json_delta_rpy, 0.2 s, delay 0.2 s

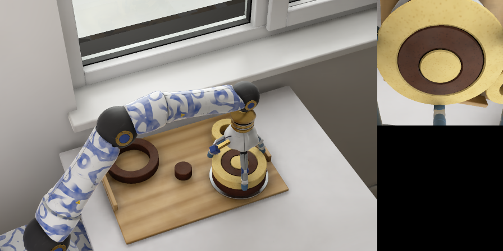R 602 -61 69, 0 0 -100, 47 89 1, 142, tips 0 -80 148, 73 41 146, -71 39 147. Base. Camera -134 -906 1379, 39 57 -72, 82 -57 -1

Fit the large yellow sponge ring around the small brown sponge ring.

{"arm": {"position": {"x": 0.1, "y": 0.0, "z": 12.6}, "thumb": {"thumb_x": 0.0, "thumb_y": -3.0, "thumb_z": -1.7}, "index": {"index_x": 1.0, "index_y": 0.7, "index_z": -0.9}, "middle": {"middle_x": -2.0, "middle_y": 1.3, "middle_z": -1.3}}}
